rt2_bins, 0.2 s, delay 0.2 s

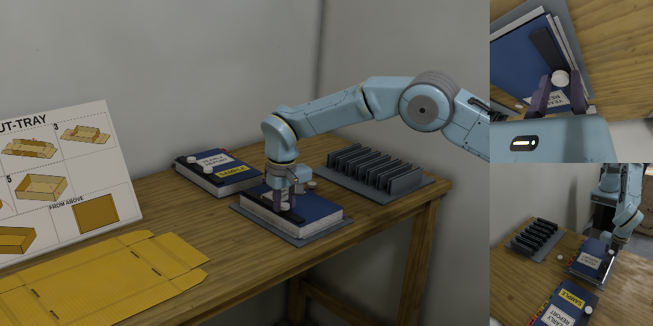R 699 234 867, 0 0 -100, 14 99 0, 31. Base. Camera -179 1120 1531, 68 -60 -41, -65 -76 3

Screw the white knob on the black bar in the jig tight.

0 124 126 128 127 127 213 144 128 128 128
